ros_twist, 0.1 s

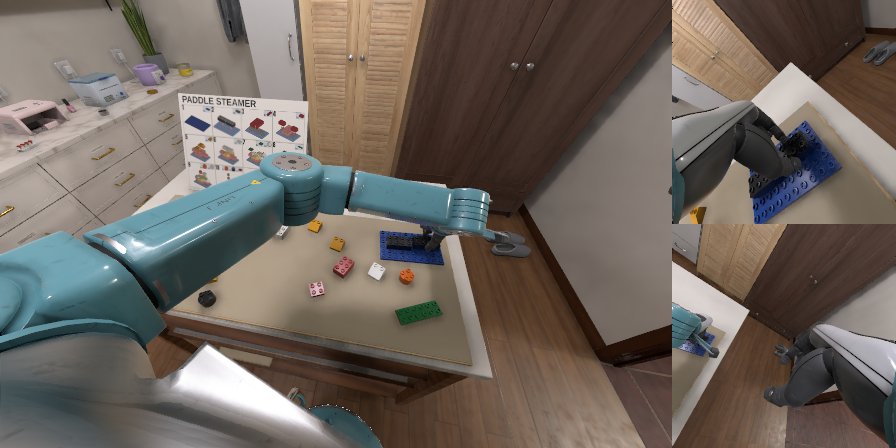R 473 -219 345, 0 0 -100, 100 0 0, 27, tips 15 18 124, 16 76 125, 6 44 74. L 582 -10 46, 0 0 -100, -94 -35 0, 15, tips 16 -26 124, 15 -66 125, 7 -44 63. Base. Head 27 47. Camera 150 36 495, 61 31 -73, 45 -89 0

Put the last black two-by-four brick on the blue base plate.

right_twist: {linear: {x: 0.000, y: 0.000, z: 0.000}, angular: {x: 0.00, y: 0.00, z: 0.00}}
right_gripper: {position: 0.028}
right_thumb: {thumb_x: 0.000, thumb_y: 0.000, thumb_z: 0.000}
right_index: {index_x: 0.000, index_y: 0.000, index_z: 0.000}
right_middle: {middle_x: 0.000, middle_y: 0.000, middle_z: 0.000}
left_twist: {linear: {x: -0.004, y: 0.010, z: -0.014}, angular: {x: 0.00, y: 0.00, z: -0.09}}
left_gripper: {position: 0.000}
left_thumb: {thumb_x: 0.000, thumb_y: 0.000, thumb_z: 0.000}
left_index: {index_x: 0.000, index_y: 0.000, index_z: 0.000}
left_middle: {middle_x: 0.000, middle_y: 0.000, middle_z: 0.000}
cmd_vel: {linear: {x: 0.000, y: 0.000}, angular: {z: 0.00}}
head: {pan: 0.00, tilt: 0.00}
